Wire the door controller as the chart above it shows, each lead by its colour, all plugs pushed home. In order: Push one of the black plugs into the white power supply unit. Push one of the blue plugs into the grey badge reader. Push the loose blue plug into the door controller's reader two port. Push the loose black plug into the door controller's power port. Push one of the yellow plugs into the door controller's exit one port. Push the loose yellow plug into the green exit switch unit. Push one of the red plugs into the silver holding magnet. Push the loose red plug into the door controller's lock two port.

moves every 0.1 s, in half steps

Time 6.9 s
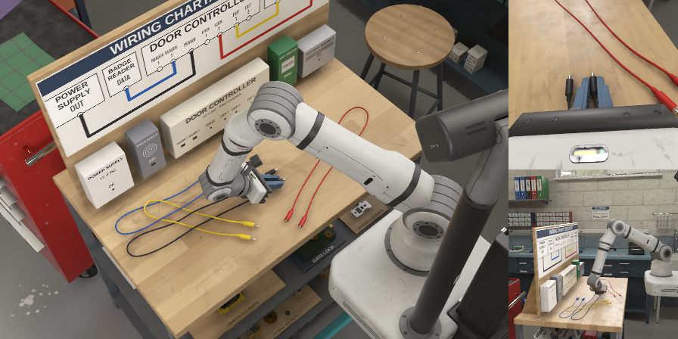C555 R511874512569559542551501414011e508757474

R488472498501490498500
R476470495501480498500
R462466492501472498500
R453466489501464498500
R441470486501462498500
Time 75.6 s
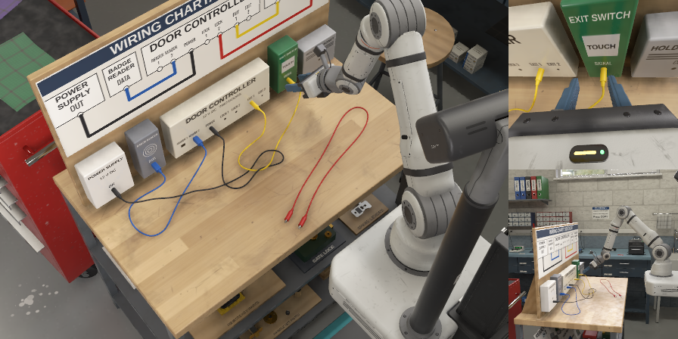C555 R523852580438561549566508574046e571733512

R499500427503460499500
R497502422501460498500
R494504419499460497500
R492506418498460499500
R490506417497458501500
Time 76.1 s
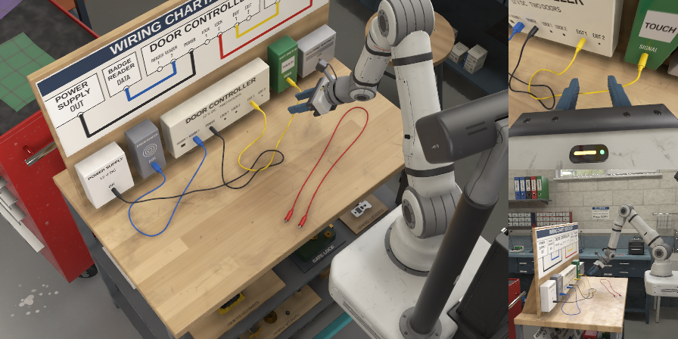C555 R522852560426562526537506593046e574731511

R491508416496458500500
R489508415496458499500
R489508415496460499500
R488508417496460500500
R488510417496460500500
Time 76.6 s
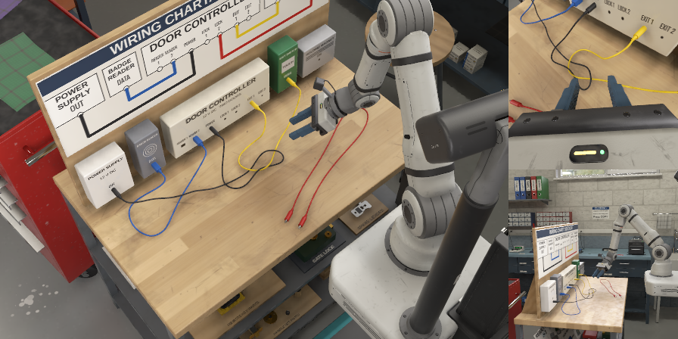C555 R520854539422563497502508600046e573731511

R488512417496458500500
R488512417496458499500
R492512420496460499500
R491512422496460500500
R493512423496460500500
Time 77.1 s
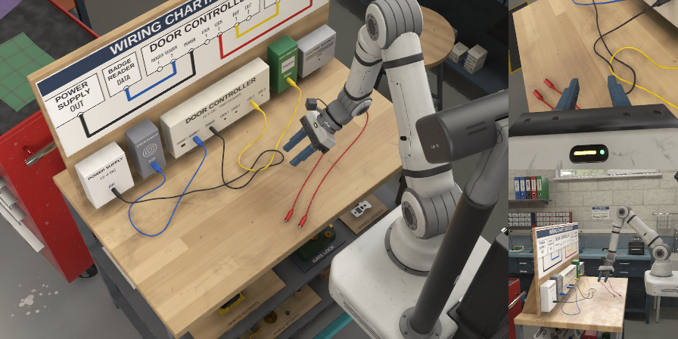C555 R517858518429562468467511594046e568733511

R492514424496460499500
R495516428498460499500
R496518432498460499500
R497518435497460501500
R498520437498460499500
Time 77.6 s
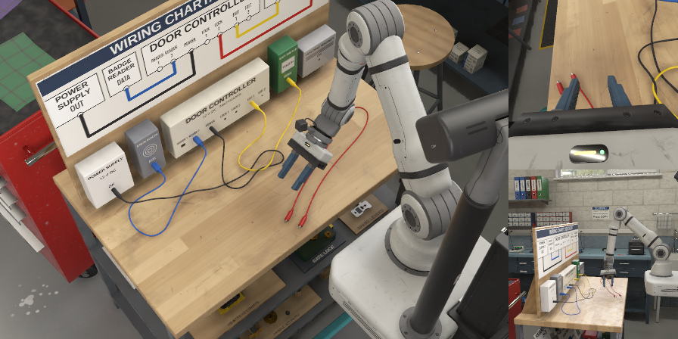C555 R516862499445562444437513576046e558737511

R498522442498460499500
R501524447498460499500
R502524454500462500500
R503522463500466500500
R502518471500472500500
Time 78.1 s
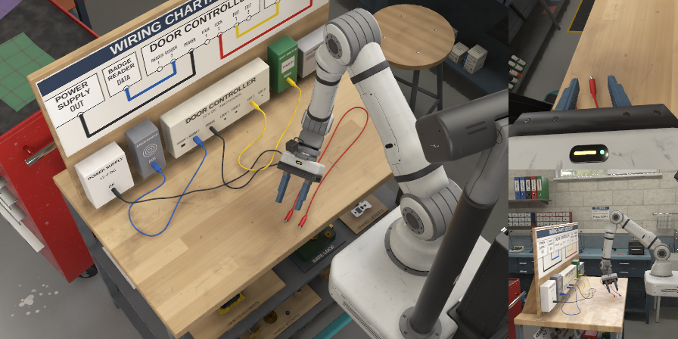C555 R516868487467562428415514551046e547742510

R502510484500484500500
hold
hold
hold
R500506500500498500475
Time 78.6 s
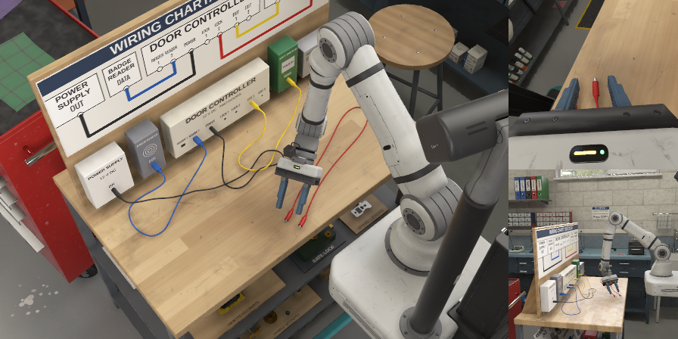C555 R516869485473562426412514545046e545744510

R500514500
R500520500
R500522500
R503518499
R502512501
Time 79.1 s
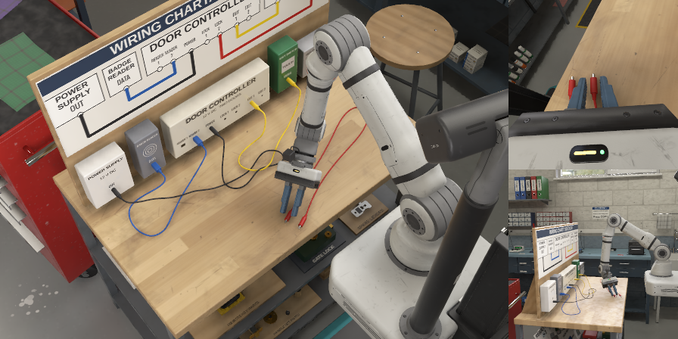C555 R516874485473562426411514544021e543747512

R500506500
hold
hold
R500498500500498500479
hold
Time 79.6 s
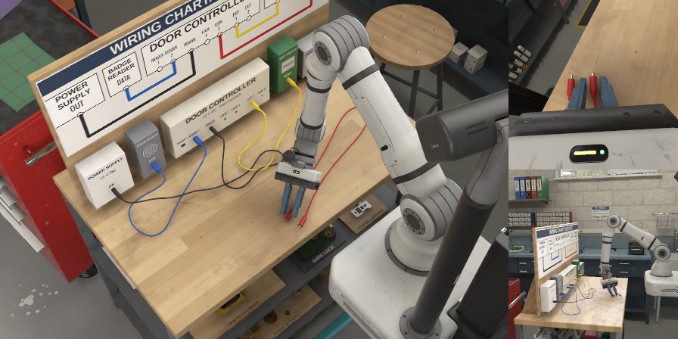C555 R516874485474562426411514543020e543748512

R500500500
hold
hold
hold
R500492500
R501482503500502500500
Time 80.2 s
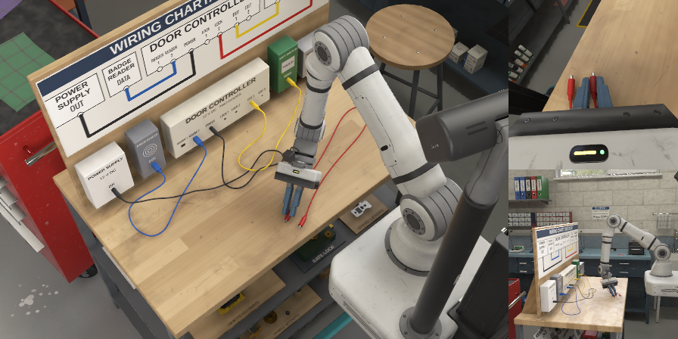C555 R516874485474561426411514543010e543748512

R502472511500512500500
R504468525500524500500
R505466538500532500500
R507466550500536500500
R511468557502540501500
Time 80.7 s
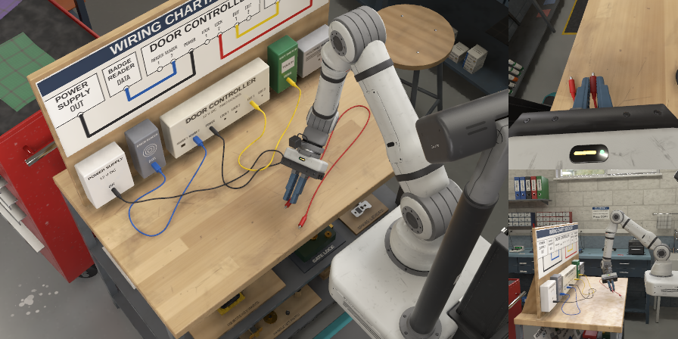C555 R517866492459562433422514560010e552741512

R514470565504540501500
R516474570504540501500
R518478577504540501500
R522480583506540502500
R525480586506540500500
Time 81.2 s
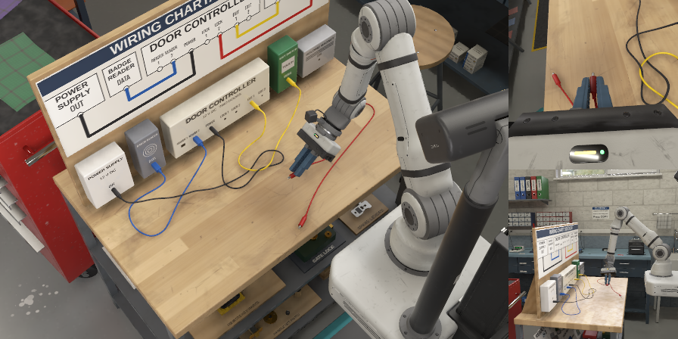C555 R522860511438563454448511585010e567735513

R527482587506540500500
R528484592506540500500
R531486595506540502500
R534486596506540502500
R534488596506540500500
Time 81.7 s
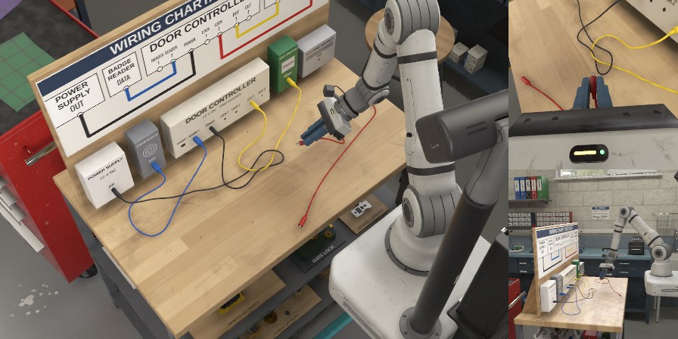C555 R529856534425564481480506598010e579732513

R534490598506540500500
R536490599506540500500
R536492599508540501500
R536492599508540501500
R536494599506540500500
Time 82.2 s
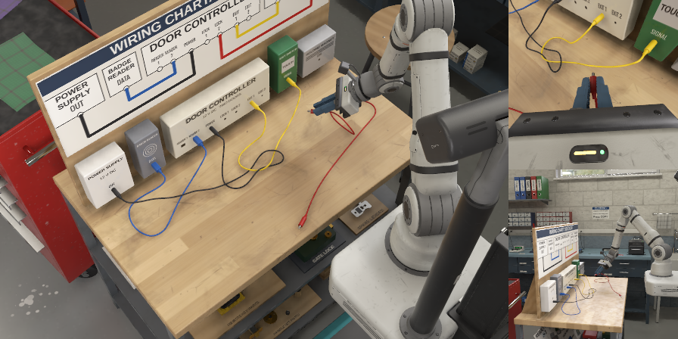C555 R538853559423563512515500599010e586732515

R534494598506540500500
R532496597506540500500
R529500594504540500500
R528502592504540501500
R523504588504540501500
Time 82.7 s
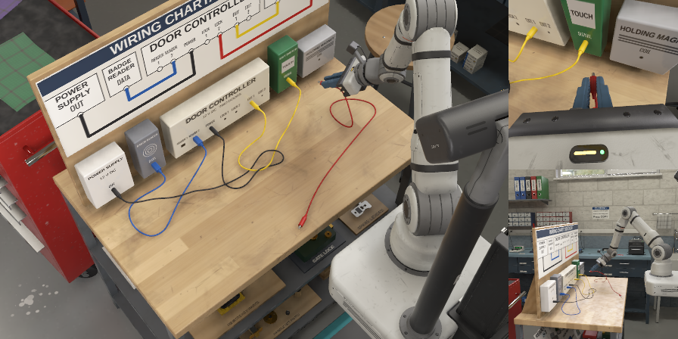C555 R546852584432562540548497587010e588735517

R518506584502542501500
R510510576500540500500
R503514565497536501500
R497518552497530503500
R494518538497524503500
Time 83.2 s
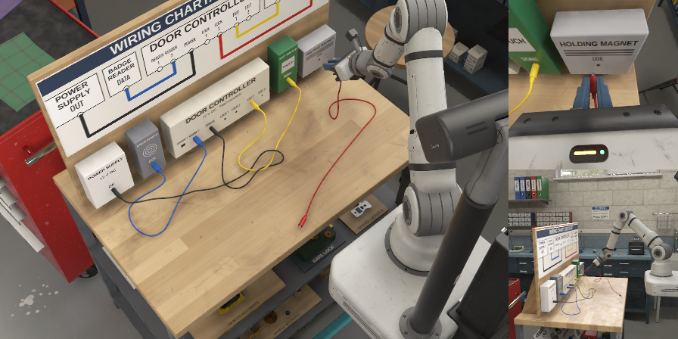C555 R549855603447561559574499567010e584740521

R495512519497514501500
hold
hold
hold
R500500500
